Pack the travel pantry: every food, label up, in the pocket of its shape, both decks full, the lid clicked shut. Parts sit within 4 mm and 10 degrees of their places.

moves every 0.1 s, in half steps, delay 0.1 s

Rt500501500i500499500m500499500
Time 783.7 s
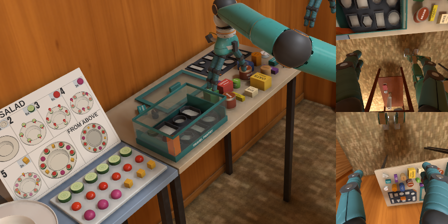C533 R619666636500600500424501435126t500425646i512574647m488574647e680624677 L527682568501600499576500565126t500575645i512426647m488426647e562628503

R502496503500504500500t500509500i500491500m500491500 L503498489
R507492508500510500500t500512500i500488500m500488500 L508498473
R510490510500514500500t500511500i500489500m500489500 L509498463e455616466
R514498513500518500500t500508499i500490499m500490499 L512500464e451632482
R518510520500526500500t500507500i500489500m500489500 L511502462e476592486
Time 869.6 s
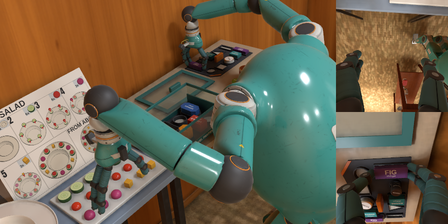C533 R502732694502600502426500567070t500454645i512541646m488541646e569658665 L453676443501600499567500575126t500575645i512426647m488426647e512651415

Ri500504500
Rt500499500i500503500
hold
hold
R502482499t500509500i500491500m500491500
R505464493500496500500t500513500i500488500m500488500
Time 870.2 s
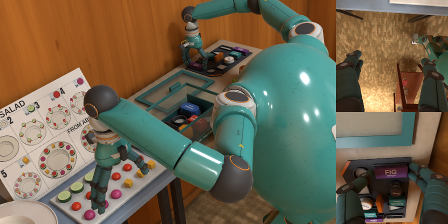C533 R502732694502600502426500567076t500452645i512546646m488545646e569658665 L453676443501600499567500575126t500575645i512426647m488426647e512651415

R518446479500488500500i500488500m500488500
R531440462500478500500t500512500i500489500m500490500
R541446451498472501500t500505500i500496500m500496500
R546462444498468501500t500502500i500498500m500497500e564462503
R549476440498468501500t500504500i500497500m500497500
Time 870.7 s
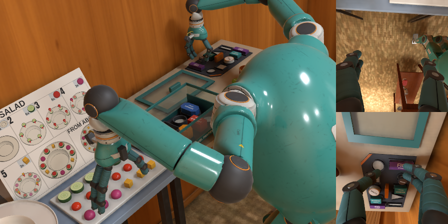C533 R508719687501600503416499555046t500468645i512531646m488531647e580650667 L453676443501600500567500575126t500575645i512426647m488426647e512651415

R549484440497466499500t500511498i500491499m500491499
R550492442497466499500t500503500i500498500m500498500
R550494442497468499500t500499500
R549500440497468499500
R549506440497466499500
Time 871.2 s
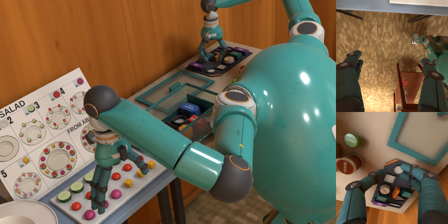C533 R522715671500600502403499526037t500473645i512527646m488527646e596645667 L453676443501600499567500575126t500575645i512426647m488426647e512651415

R549510440497466499500m500501500
R550512442497466499500e542496493
R548520443497468499500e535496492
R543526446498470501500
R533530461497478499500
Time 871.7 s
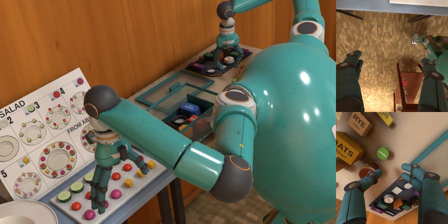C533 R536718654500600501400500494041t500470645i512529646m488529646e609644665 L453676443501600500567500575126t500575645i512426647m488426647e512651415

R519528478497488499500
R508520491500494500500
R501506497500498500500
hold
hold
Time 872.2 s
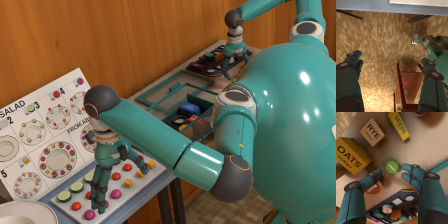C533 R541724648499600500402499482041t500470645i512529646m488529646e612646665 L453676443501600499567500575126t500575645i512426647m488426647e512651415

R502512499
R502524499
R503528501
R500526500t500503500i500496500m500496500
R500522500t500507500i500493500m500493500
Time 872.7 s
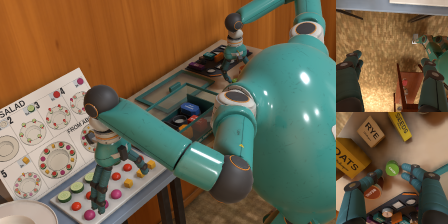C533 R542728648500600500402500482041t500470645i512529646m488529646e611647666 L453676443501600499567500575126t500575645i512426647m488426647e512651415

R500514500t500505499i500496499m500496499
R500506500t500502500i500498500m500498500
R500502500t500504500i500496500m500495500
Rt500503501m500496501
Rt500504500m500496500
Rt500503499m500497499
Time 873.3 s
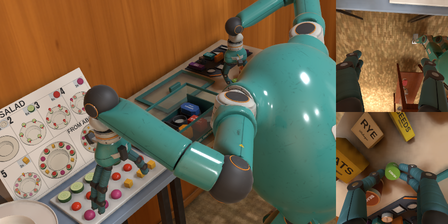C533 R541731648500600500402500482028t500477646i512522646m488522647e610648666 L453676443501600499567500575126t500575645i512426647m488426647e512651415

Rt500511496i500493498m500491497
R500498500t500518493i500487496m500486495
R498482501
R497464506t500514495i500489496m500487496
R483454528500498500500t500511497i500492498m500489497
R467450551502494499500
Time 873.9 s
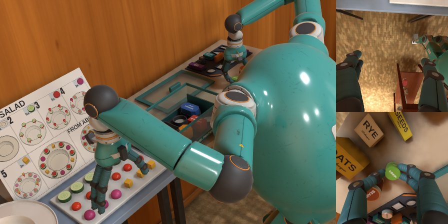C533 R541727649500600500402500483025t500479645i512521646m488521646e611647666 L453676443501600499567500575126t500575645i512426647m488426647e512651415

R454462569501492497500m500490497e470486503
R449478580500490500500
R447492585500490500500
R449504584500490500500
R450514579500492500500t500511496
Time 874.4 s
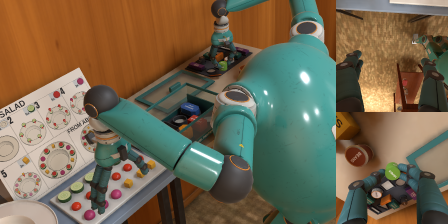C533 R529719667500600500403500475025t500478645i512521646m488521646e602646667 L453676443501600499567500575126t500575645i512426647m488426647e512651415

R455524571501492502500t500512496i500491497
R467530551503494501500t500513496i500490497m500489497
R482530529503496501500t500514495m500488496
R493520513t500511496i500492497m500490497
Rt500509497i500493498m500491498
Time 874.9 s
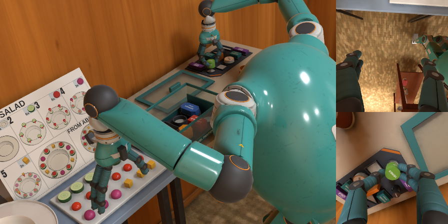C533 R518725683500600499405500469025t500478645i512520646m488521646e590652668 L453676443501600499567500575126t500575645i512426647m488426647e512651415

hold
hold
hold
R500504500
R499508498e497496499
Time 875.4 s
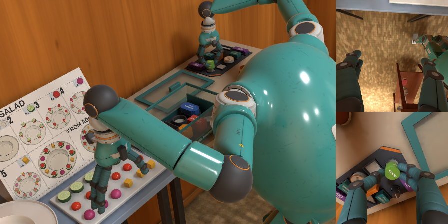C533 R518726684499600500405499469026t500478645i512521646m488521647e590652669 L453676443501600499567500575126t500575645i512426647m488426647e512651415

R501510497
R499510498501500502500
R500512500
R500512500
R500510500t500508498i500495499m500493498
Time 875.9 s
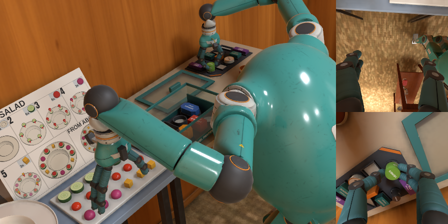C533 R518728684499600500405499469026t500478645i512521646m488521647e590652669 L453676443501600499567500575126t500575645i512426647m488426647e512651415

R500508500t500503499i500498499m500497499
Rt500499500i500501500m500501500
Rt500498500i500502500m500502500
Rt500497500i500503500m500503500
Rt500497500i500503500m500503500
hold
Ri500502500m500502500
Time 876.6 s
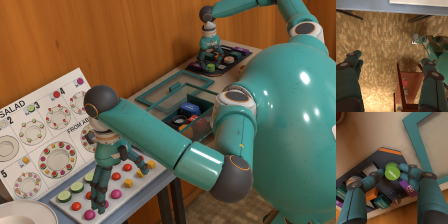C533 R518730684499600500405499469034t500474645i512524647m488525647e590653669 L453676443501600499567500575126t500575645i512426647m488426647e512651415

hold
Ri500501500
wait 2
R502480499
R506462494499498498500t500496500i500504500m500503500
R527452475495490496500t500488500i500512500m500511500
R552456454491480492500
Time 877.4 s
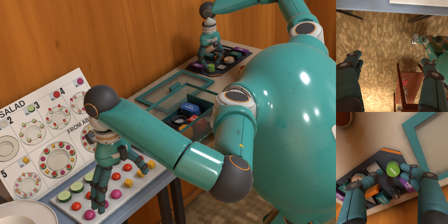C533 R519725682500600500406500467038t500472646i512527647m488528647e591651668 L453676443501600499567500575126t500575645i512426647m488426647e512651415

R569468443490474490500e553474493
R576480436490472487500t500496500
R581490431489474485500
R580496430489474485500
R580500430490474487500
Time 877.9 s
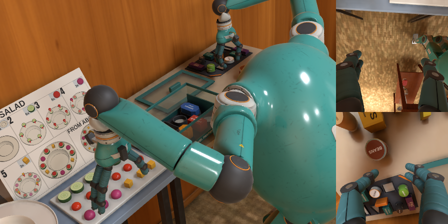C533 R540718666511599493416506445058t500461646i512537647m488537647e605646667 L453676443501600499567500575126t500575645i512426647m488426647e512651415

R580502430490476487500
R579502432493480488500
R572504436495484491500
R557504450496490493500
R539502467
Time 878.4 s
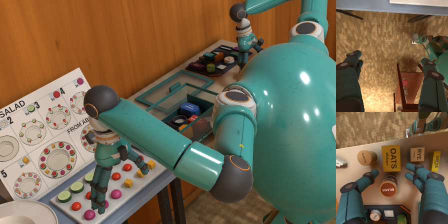C533 R561719647523597491429510430058t500461646i512537647m488537647e620645663 L453676443501600500567500575126t500575645i512426647m488426647e512651415

R519500485
hold
R500500500
hold
R500502500
R500516500500498500500
R500532500
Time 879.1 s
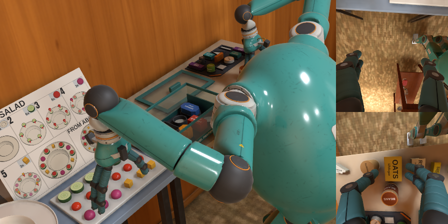C533 R565719644524597490430510429058t500461646i512537647m488537647e623645661 L453676443501600499567500575126t500575645i512426647m488426647e512651415

R500536500e489500504
R500534500t500504500i500496500m500496500e489502504
R500526500500500500500t500505500i500495500m500495500
R502520499t500505500m500495500
R500510500t500505500i500495500m500494500
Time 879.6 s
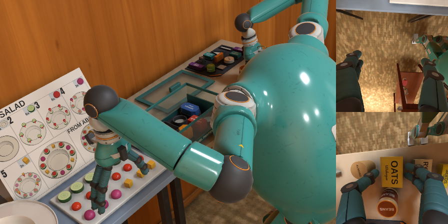C533 R565728644524596490431510429054t500464646i512535647m488535647e621647663 L453676443501600499567500575126t500575645i512426647m488426647e512651415

Rt500505500i500495500m500494500
Rt500505500i500495500
Rt500508498i500495499m500494498
Rt500515496i500489498m500488497
Rt500519495i500487497m500486496
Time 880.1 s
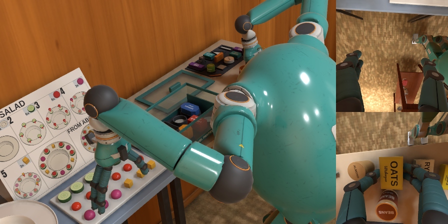C533 R565729644524596490431510429044t500469646i512530647m488530647e620647663 L453676443501600499567500575126t500575645i512426647m488426647e512651415

R500496500t500515496i500489497m500487497
R501480497t500515496i500488497m500486497
R498460492t500514496m500487497
R485440474t500513497i500489498
R468428456i500490498m500489498
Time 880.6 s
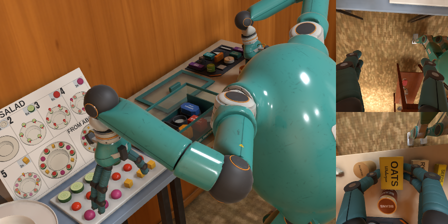C533 R565723643524597490431510429043t500470645i512530647m488530647e622646662 L453676443501600499567500575126t500575645i512426647m488426647e512651415

R451432442500498500500t500512497
R438442434
R428452433497498499500t500511497i500491498e403470511
R423458433
R420464432
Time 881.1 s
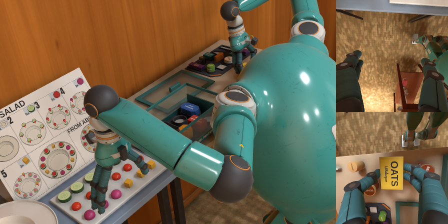C533 R550706626525596491432510427043t500470645i512530647m488530647e604640665 L453676443501600499567500575126t500575645i512426647m488426647e512651415

R418470432498498501500
R419474433
R417478434498498501500e394480470
R414482434e395480461
R412486435500498500500e397488455
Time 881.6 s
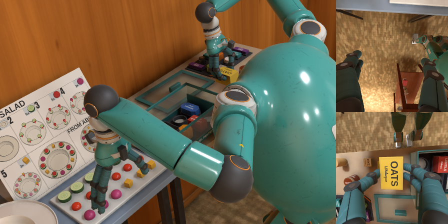C533 R527699607525596491433510426043t500469645i512530647m488530647e574634661 L453676443501600499567500575126t500575645i512426647m488426647e512651415

R412492437500498500500e402498452
R413492439499498503500e410498447
R411500440499498503500e414506441
R409508441e417514439
R408518444498498501500e419522433
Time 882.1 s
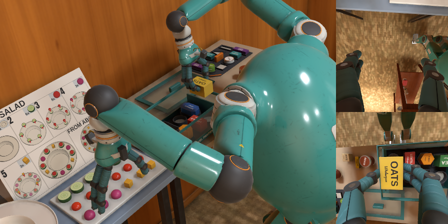C533 R503697590525596491434511425043t500469645i512530647m488530647e547633646 L453676443501600499567500575126t500575645i512426647m488426647e512651415

R409526448e426524429
R412538458501498502500
R417552467501498502500
R427570481
R441576494
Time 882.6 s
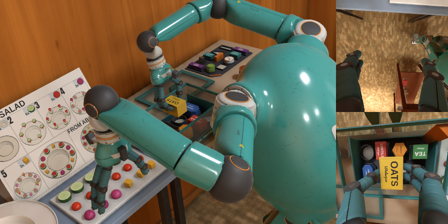C533 R479708577526596492436511424043t500469645i512530647m488530647e526642626 L453676443501600499567500575126t500575645i512426647m488426647e512651415

R462566506
R480550509501498502500e491526489
R492526507
R498508504
hold
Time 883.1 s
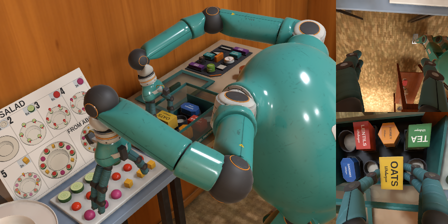C533 R471721578525596492436510424043t500469645i512530647m488530647e520652619 L453676443501600499567500575126t500575645i512426647m488426647e513651415

hold
hold
R501502502
R500506504500502500500
R501510506
R500512504
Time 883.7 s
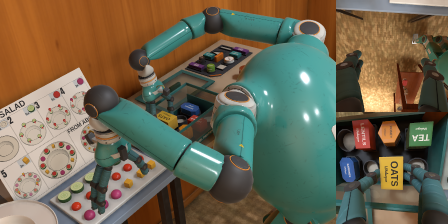C533 R471721578525596492436510424043t500469645i512530647m488530647e520653620 L453676443501600499567500575126t500575645i512426647m488426647e512651415

R501512502
R500510500
R500510500
R500510500
R500510500
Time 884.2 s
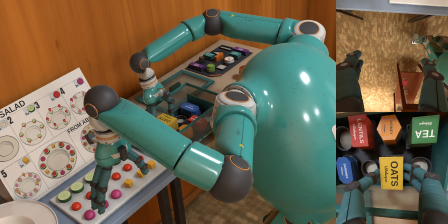C533 R471725579525596492436510424043t500469645i512530647m488530647e520655620 L453676443501600499567500575126t500575645i512426647m488426647e512651415

R499510498
R499512498t500509498i500493498m500492498
R500508500t500503500i500498500m500497500
Rt500499500i500501500m500501500
Rt500498500i500502500m500502500
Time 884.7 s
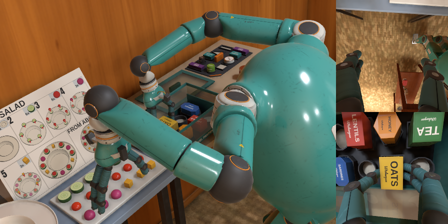C533 R471727579525596492436510424044t500469645i512530646m488530647e520656620 L453676443501600499567500575126t500575645i512426647m488426647e512651415

Rt500497500i500503500m500503500
Rt500497500i500504500m500504500
Ri500503500m500503500
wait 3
R500482500
R504460502t500501500i500499500m500499500
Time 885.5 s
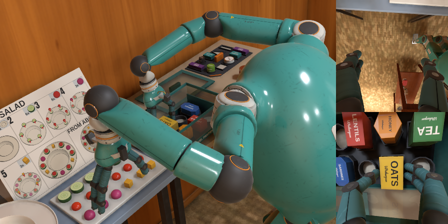C533 R471727579525596492436510424053t500465646i512535647m488534647e520656620 L453676443501600499567500575126t500575645i512426647m488426647e512651415

R516436512499498503500e516454521
R532424523499494503500e530442536
R551428538498492501500e542448554
R568442547497490499500e554456566
R577456555497488499500
